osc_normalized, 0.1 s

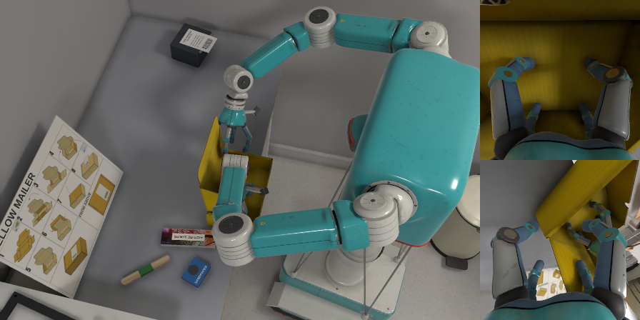R 491 41 902, -10 57 -81, -13 80 58, 85, tips 0 -49 123, 50 0 123, 0 49 123, -50 0 123. L 417 170 814, 0 -1 -100, -81 59 -1, 98, tips 0 54 123, 55 0 122, 0 -57 122, -58 0 122. Base. Camera 145 850 2283, 18 -48 -86, -92 -38 2

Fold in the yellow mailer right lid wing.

[0.020, 0.011, -0.001, 0.000, 0.000, 0.000, -0.46, 0.000, 0.000, 0.000, 0.000, 0.000, 0.000, 0.000, 0.000, 0.000, 0.000, 0.000, 0.000, 0.000, 0.000, 0.000, 0.000, 0.000, 0.000, -0.31, 0.000, -0.006, 0.006, 0.000, 0.000, 0.000, 0.000, 0.000, 0.000, 0.016, 0.000, 0.008, 0.000, 0.000, 0.000]
